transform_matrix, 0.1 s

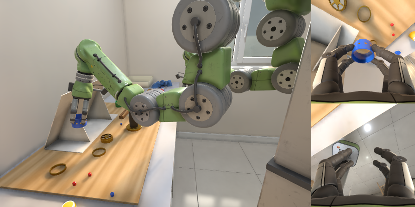R 471 -196 950, 0 0 -100, 31 -95 0, 52, tips 18 -34 146, 18 34 147, -18 34 147, -18 -34 147. L 504 401 989, 9 27 -96, -95 31 -1, 39, tips 19 27 146, 18 -28 146, -18 -28 146, -18 27 146. Base. Camera -160 513 1260, 76 -56 -34, -60 -80 -2
right matrix: 0.950 0.313 -0.001 0.471 0.313 -0.950 0.000 -0.196 -0.001 0.000 -1.000 0.950; gripper: 0.052; thumb: 0.018 -0.034 0.146; index: 0.018 0.034 0.147; middle: -0.018 0.034 0.147; ring: -0.018 -0.034 0.147
left matrix: -0.292 -0.952 0.094 0.504 -0.913 0.307 0.267 0.401 -0.283 -0.008 -0.959 0.989; gripper: 0.039; thumb: 0.019 0.027 0.146; index: 0.018 -0.028 0.146; middle: -0.018 -0.028 0.146; ring: -0.018 0.027 0.146
base: 0.000 0.000 0.000

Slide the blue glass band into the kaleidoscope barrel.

right matrix: 0.950 0.314 0.000 0.471 0.314 -0.950 0.000 -0.196 0.000 0.000 -1.000 0.950; middle: -0.018 0.034 0.146; ring: -0.018 -0.034 0.146
left matrix: -0.336 -0.937 0.093 0.508 -0.900 0.349 0.260 0.337 -0.276 0.004 -0.961 1.004; gripper: 0.024; thumb: 0.018 0.012 0.142; index: 0.018 -0.009 0.140; middle: -0.018 -0.007 0.140; ring: -0.018 0.009 0.140
